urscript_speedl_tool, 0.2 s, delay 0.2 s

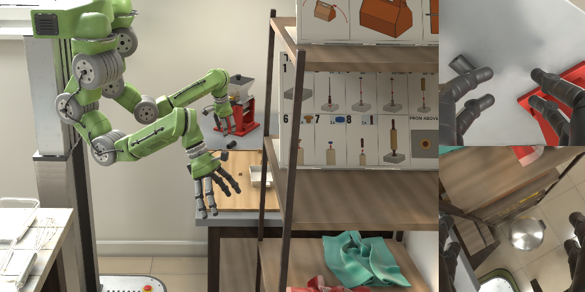R 17 733 1288, 44 87 -24, -45 -2 -89, 126, tips 18 -74 147, 18 74 147, -18 74 147, -18 -74 147. L 39 807 2035, 15 95 27, -40 -19 90, 42, tips 18 29 147, 18 -29 146, -18 -29 146, -18 29 146. Base. Camera 869, 1 40 92, 100 -2 0

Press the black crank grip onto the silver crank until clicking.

speedl(in_tool([0.000, 0.000, 0.000, 0.00, 0.00, 0.00]), a=5) # right
rq_move(0) # right
set_thumb([0.000, 0.000, 0.000]) # right
set_index([0.000, 0.000, 0.000]) # right
set_middle([0.000, 0.000, 0.000]) # right
set_ring([0.000, 0.000, 0.000]) # right
speedl(in_tool([-0.020, -0.015, -0.003, 0.16, 0.09, 1.17]), a=5) # left
rq_move(171) # left
set_thumb([0.000, 0.000, 0.000]) # left
set_index([0.000, 0.000, 0.000]) # left
set_middle([0.000, 0.000, 0.000]) # left
set_ring([0.000, 0.000, 0.000]) # left
set_base([0.000, 0.000, 0.00])
